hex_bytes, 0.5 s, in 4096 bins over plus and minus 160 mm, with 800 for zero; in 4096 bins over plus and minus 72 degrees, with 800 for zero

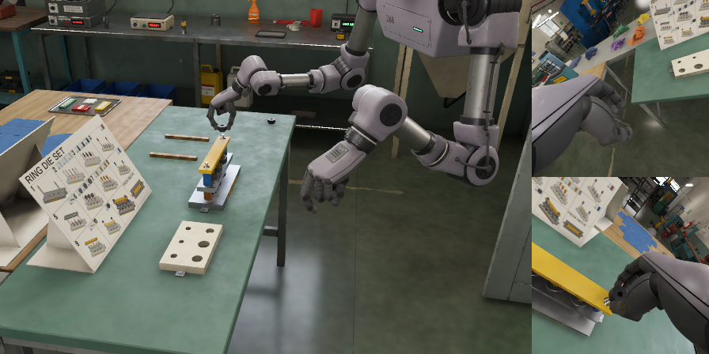R -134 686 1598, -1 100 1, -99 -1 16, 25, tips 15 27 124, 22 67 125, 5 67 125, -12 42 56, -28 39 51. L 128 555 903, 0 100 0, 94 0 35, 36, tips 15 -21 124, 23 -72 125, 5 -72 126, -11 -40 66, -27 -37 59. Base. Camera 869, 1 48 88, 100 -2 0

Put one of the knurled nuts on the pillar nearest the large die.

80B7F587E800800800E498157FE8068008008008008008007FE80C8017FD80C8018008008008008008009F6800800800800800800800800800800800800800800800800800800
